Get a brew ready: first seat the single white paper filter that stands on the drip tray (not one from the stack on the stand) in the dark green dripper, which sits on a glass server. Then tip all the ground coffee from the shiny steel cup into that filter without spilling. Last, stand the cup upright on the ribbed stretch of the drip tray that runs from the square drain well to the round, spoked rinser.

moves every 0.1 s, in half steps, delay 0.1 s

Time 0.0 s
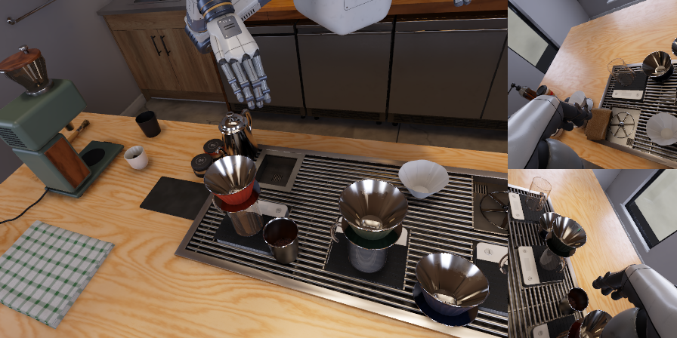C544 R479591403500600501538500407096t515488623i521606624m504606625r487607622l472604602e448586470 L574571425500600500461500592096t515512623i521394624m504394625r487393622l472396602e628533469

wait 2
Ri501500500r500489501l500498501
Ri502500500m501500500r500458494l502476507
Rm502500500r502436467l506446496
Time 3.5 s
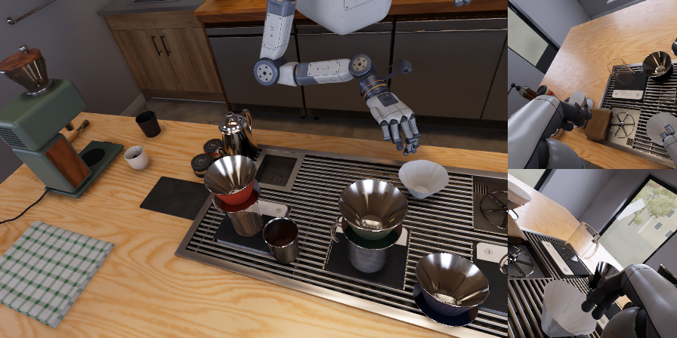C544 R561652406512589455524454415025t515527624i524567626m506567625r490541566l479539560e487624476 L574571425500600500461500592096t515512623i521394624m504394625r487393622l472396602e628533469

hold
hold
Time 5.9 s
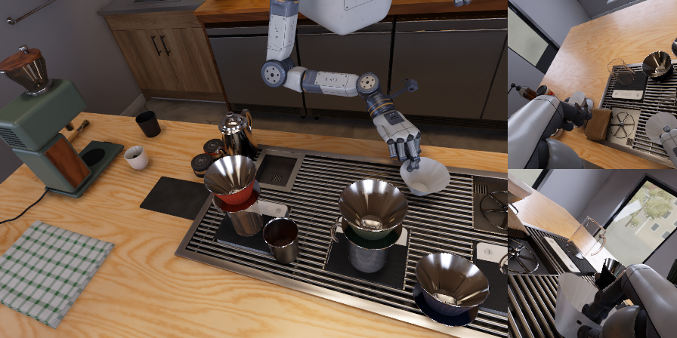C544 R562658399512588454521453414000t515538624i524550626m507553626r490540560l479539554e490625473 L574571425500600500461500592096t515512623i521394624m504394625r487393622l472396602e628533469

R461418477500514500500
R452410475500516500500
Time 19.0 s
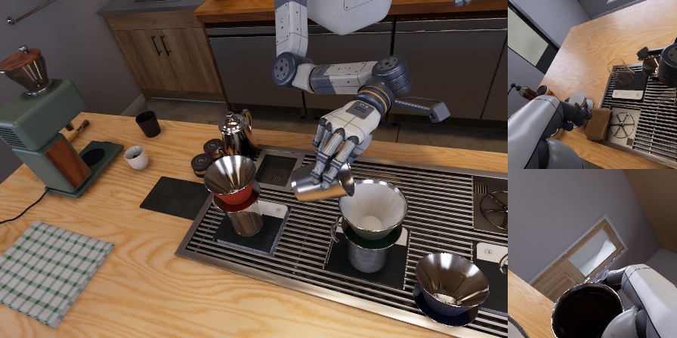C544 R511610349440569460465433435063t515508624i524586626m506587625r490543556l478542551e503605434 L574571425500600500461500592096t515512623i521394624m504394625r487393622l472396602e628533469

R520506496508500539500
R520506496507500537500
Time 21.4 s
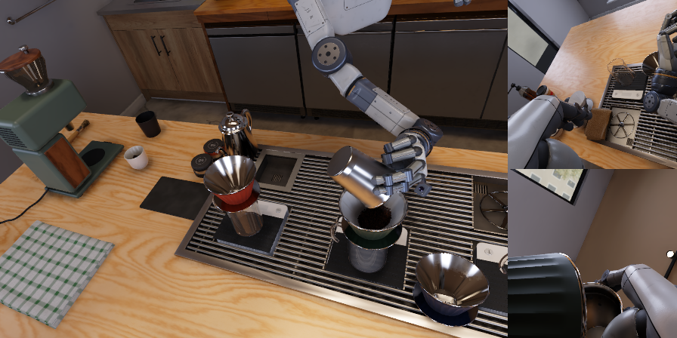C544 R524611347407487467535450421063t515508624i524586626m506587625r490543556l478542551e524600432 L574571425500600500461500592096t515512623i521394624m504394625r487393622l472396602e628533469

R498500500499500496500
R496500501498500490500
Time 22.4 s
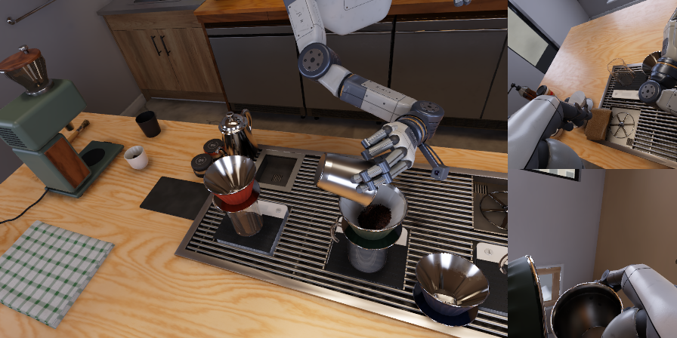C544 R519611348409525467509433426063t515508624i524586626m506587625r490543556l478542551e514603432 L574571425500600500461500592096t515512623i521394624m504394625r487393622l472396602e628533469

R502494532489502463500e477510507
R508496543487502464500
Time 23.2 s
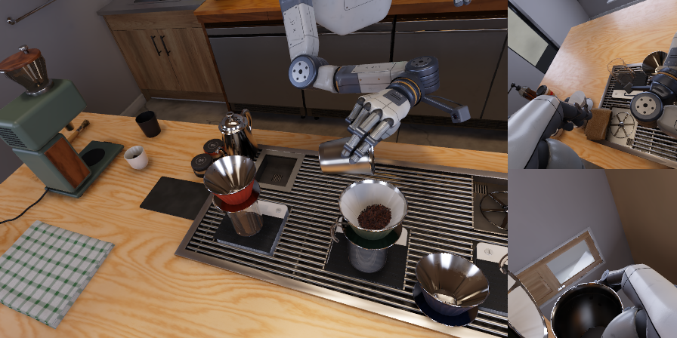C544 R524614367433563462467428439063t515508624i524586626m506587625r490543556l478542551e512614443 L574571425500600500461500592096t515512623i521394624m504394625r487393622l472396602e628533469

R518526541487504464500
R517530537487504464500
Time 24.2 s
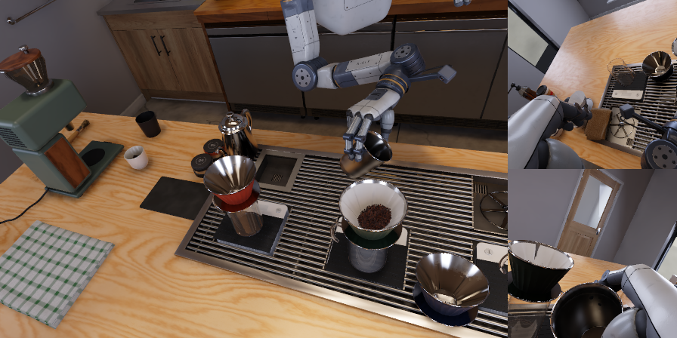C544 R534634385482583447420456459063t515508624i524586626m506587625r490543556l478542551e512625464 L574571425500600500461500592096t515512623i521394624m504394625r487393622l472396602e628533469

R514550528489502463500
R514552528487504464500
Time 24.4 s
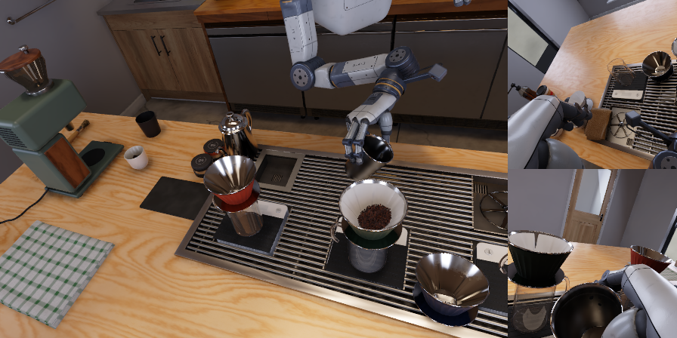C544 R536639388493582444415466461063t515508624i524586626m506587625r490543556l478542551e511627469 L574571425500600500461500592096t515512623i521394624m504394625r487393622l472396602e628533469

R514550528487504464500e479508541
R513548526487504466500e466502525
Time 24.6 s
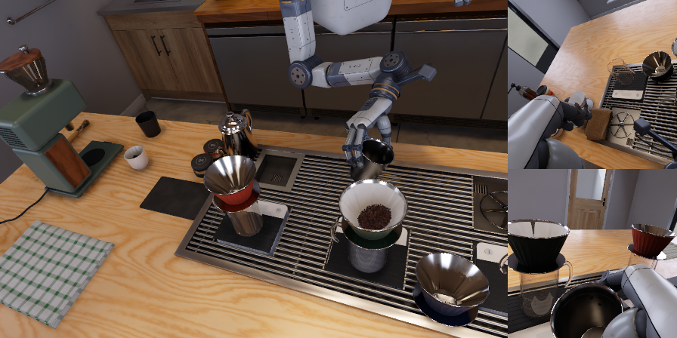C544 R538645391503580440410476464063t515508624i524586626m506587625r490543556l478542551e509628474 L574571425500600500461500592096t515512623i521394624m504394625r487393622l472396602e628533469

R511550526490504467500e461500518
R509550525490502469500e462500513
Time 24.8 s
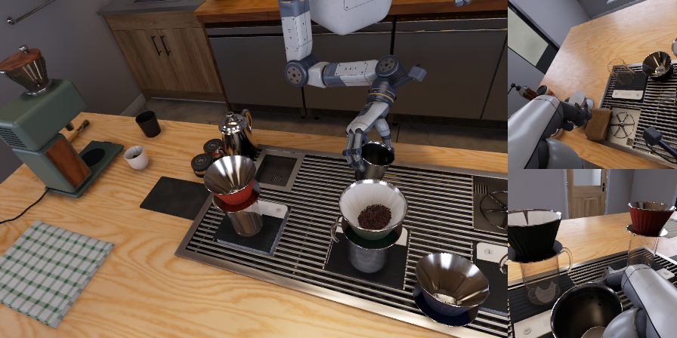C544 R540650394512576436407486466063t515508624i524586626m506587625r490543556l478542551e505628476 L574571425500600500461500592096t515512623i521394624m504394625r487393622l472396602e628533469

R506544519492502477500e469498506
R504540511495502485500e483498505
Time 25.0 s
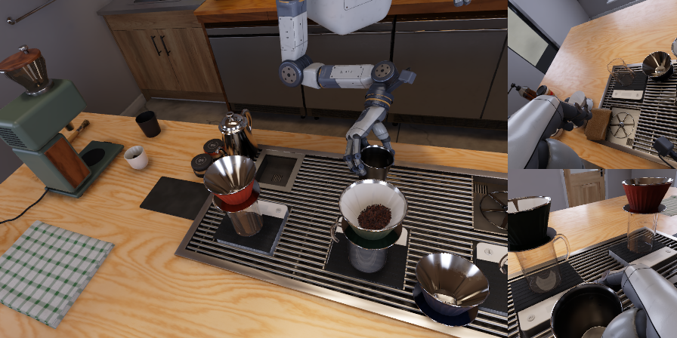C544 R541655397519572433406495467063t515508624i524586626m506587625r490543556l478542551e501627476 L574571425500600500461500592096t515512623i521394624m504394625r487393622l472396602e628533469

R503532506498502490500e493500505
R501522504499500496500
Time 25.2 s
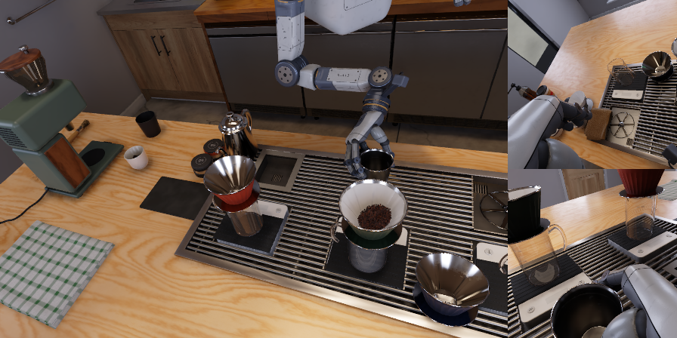C544 R542659397522570432405499468063t515508624i524586626m506587625r490543556l478542551e500627477 L574571425500600500461500592096t515512623i521394624m504394625r487393622l472396602e628533469

R500514500
R500508500t501512500i500495500m500494500
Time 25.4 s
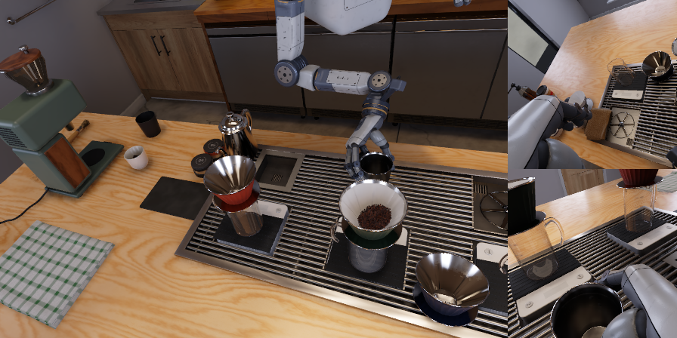C544 R542661398523569431405500468063t515508624i524586626m506587625r490543556l478542551e500628477 L574571425500600500461500592096t515512623i521394624m504394625r487393622l472396602e628533469

R500508500t499504500i500498500m500498500
R500510500t499499500i500501500m500501500
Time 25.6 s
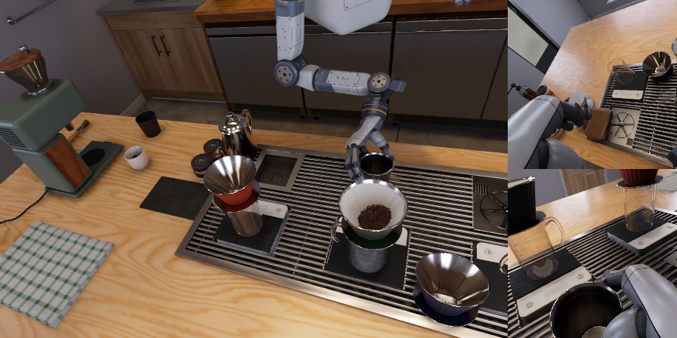C544 R542661398523569431405500468063t516508624i524586626m507587625r490543556l478542551e500627477 L574571425500600500461501592096t515512623i521394624m504394625r487393622l472396602e628533469

Rt498497500i499503500m500503500
Rt499495500i499506500m500505500
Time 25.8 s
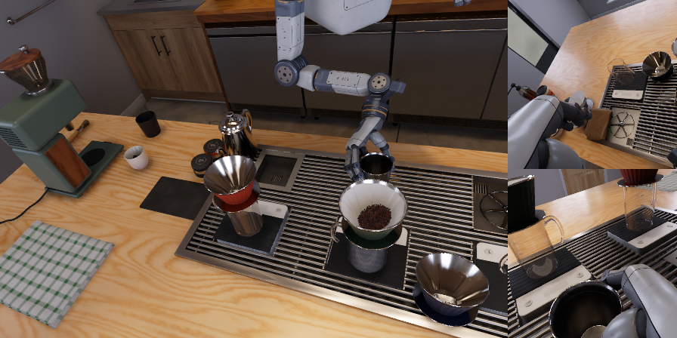C544 R542662398523569432405500468065t516507624i524587626m507587625r490543556l478542551e500628477 L574571425500600500461500592096t515512623i521394624m504394625r487393622l472396602e628533469

Rt499484499i500512500m500515500r500498504l501498503
Rt500487500i500512500m500512500l501497504
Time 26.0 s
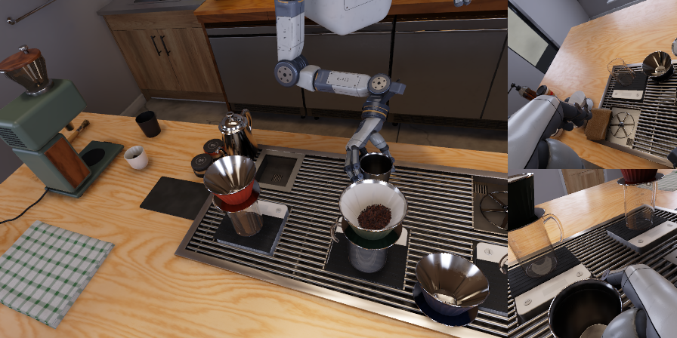C544 R542663398523569432405500468069t515505625i523589626m507589625r490543556l478542551e500628477 L574571425500600500461500592096t515512623i521394624m504394625r487393622l472396602e628533469

Rr500498507l500499503
Rr500500504l501498503
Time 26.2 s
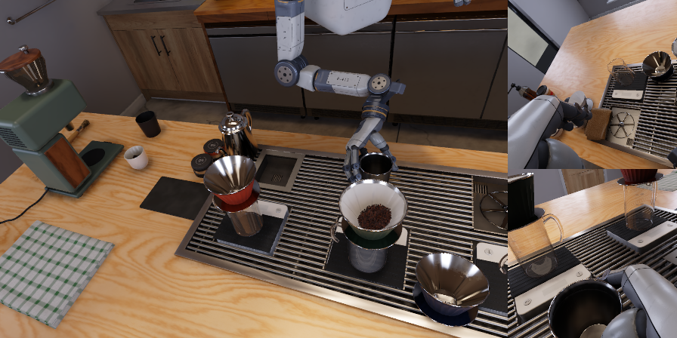C544 R542663398523569432405500468093t515493624i524600626m507601625r490541559l478540554e500628477 L574571425500600500461500592096t515512623i521394624m504394625r487393622l472396602e628533469

R500498500r500500504l501498503
R499496504l501498503
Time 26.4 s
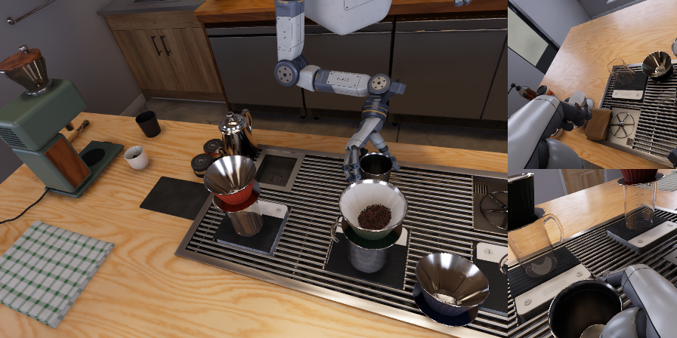C544 R542662398523569432405500468094t515492624i524601626m507601625r490541562l478540555e500628477 L574571425500600500461500592096t515512623i521394624m504394625r487393622l472396602e628533469

R496494509r500500502l500500502
R494484520r500500502
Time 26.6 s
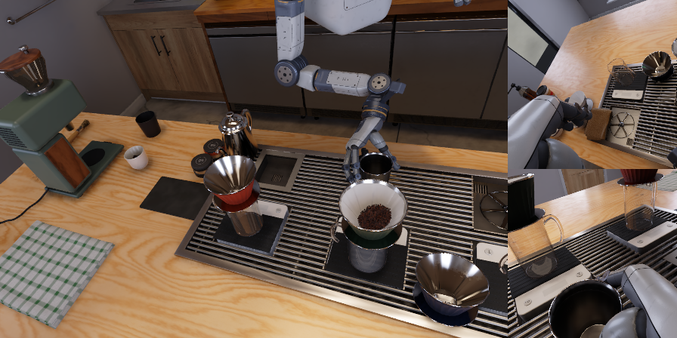C544 R542662398523569432405500468094t515492624i523601626m507601625r490541564l479538557e500628478 L574571425500600500461500592096t515512623i521394624m504394625r487393622l472396602e628533469

R492470530l500501501
R489450539r500499501
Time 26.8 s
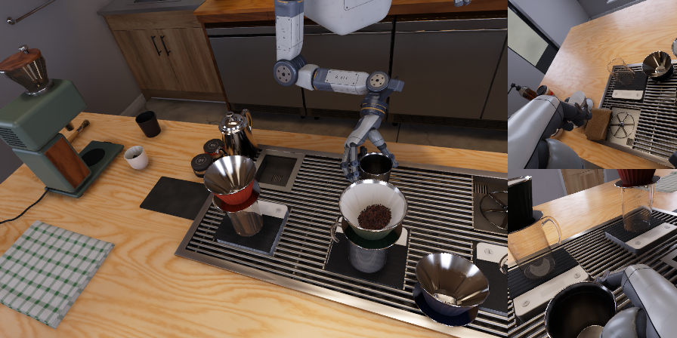C544 R541660401523569432405500468094t515492624i523601626m507601625r490541565l479538558e498627480 L574571425500600500461500592096t515512623i521394624m504394625r487393622l472396602e628533469

R488432541l500500501
R487418539l500500501e482496514
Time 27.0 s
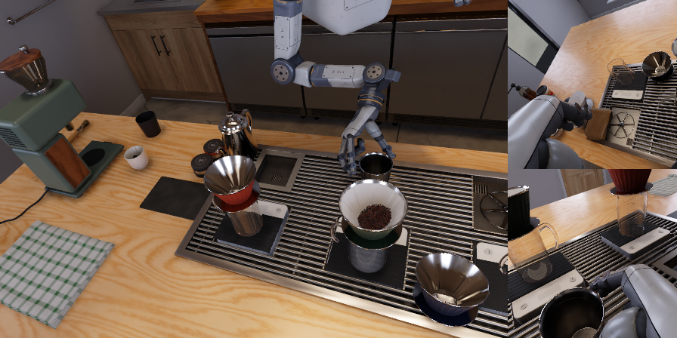C544 R539653405523569432405500468094t515492624i523601626m507601625r490540566l479539559e496627483 L574571425500600500461500592096t515512623i521394624m504394625r487393622l472396602e628533469

R490418532e497500515
R494436524e513502524
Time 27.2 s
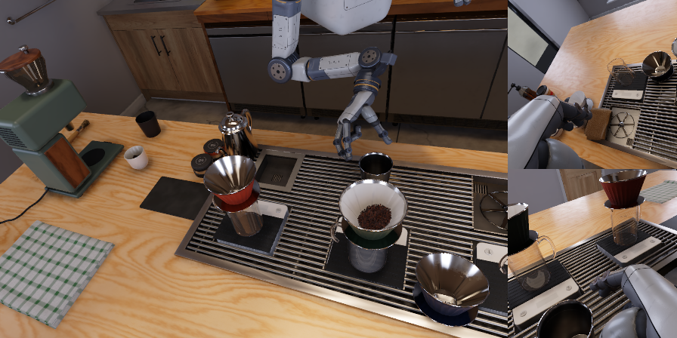C544 R538644409523569432405500468094t515492624i523601626m507601625r490540566l479539559e495627484 L574571425500600500461500592096t515512623i521394624m504394625r487393622l472396602e628533469

R497458517e514504520
R497478507
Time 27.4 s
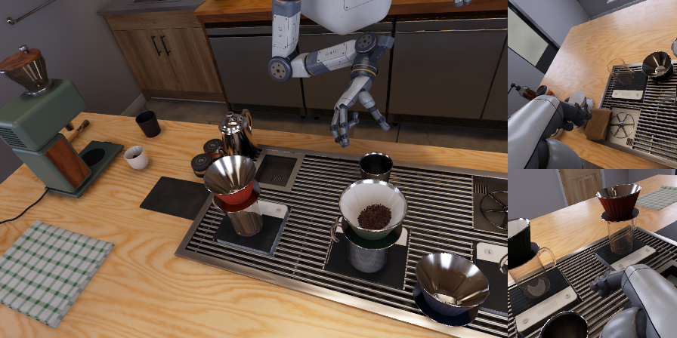C544 R537638411523569432405500468094t515492624i523601626m507601625r490540566l479539559e497627487 L574571425500600500461500592096t515512623i521394624m504394625r487393622l472396602e628533469

hold
hold
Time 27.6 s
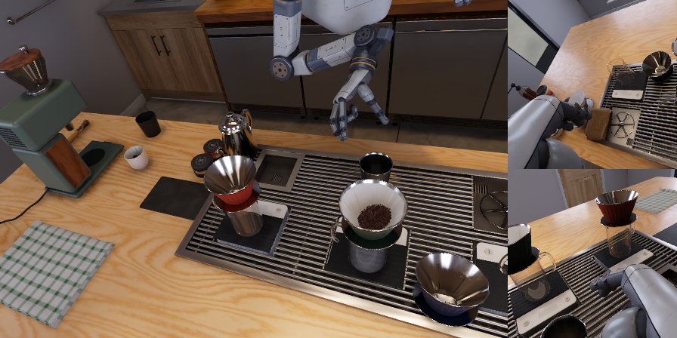C544 R537636412523570432405500468094t515492624i523601626m507601625r490540566l479539559e497627487 L574571425500600500461500592096t515512623i521394624m504394625r487393622l472396602e628533469

hold
hold
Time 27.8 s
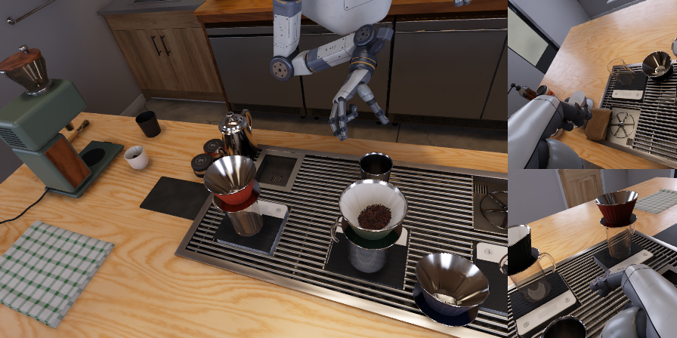C544 R537636412522569432405500468094t515492624i523601626m507601625r490540566l479539559e497627487 L574571425500600500461500592096t515512623i521394624m504394625r487393622l472396602e628533469

hold
R500500500
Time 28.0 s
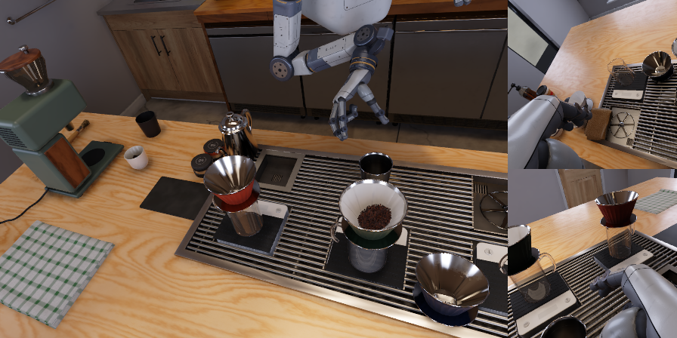C544 R537636412522569432405500468094t515492624i523601626m507601625r490540566l479539559e497627487 L574571425500600500461500592096t515512623i521394624m504394625r487393622l472396602e628533469

hold
hold
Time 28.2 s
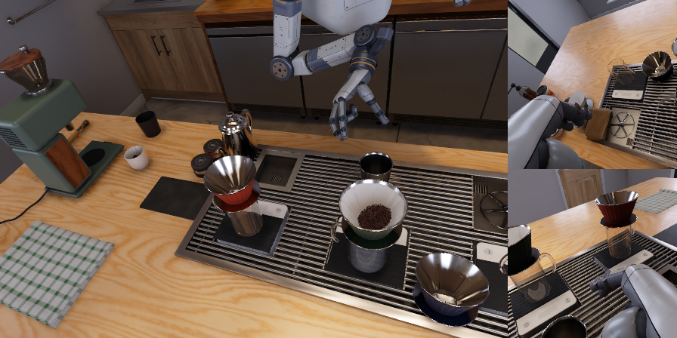C544 R537636412522569432405500468094t515492624i523601626m507601625r490540566l479539559e497627487 L574571425500600500461500592096t515512623i521394624m504394625r487393622l472396602e628533469

hold
hold
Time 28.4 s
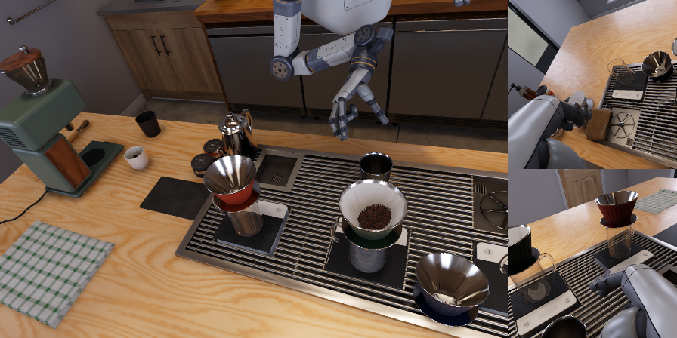C544 R537636412522569432405500468094t515492624i523601626m507601625r490540566l479539559e497627487 L574571425500600500461500592096t515512623i521394624m504394625r487393622l472396602e628533469

done
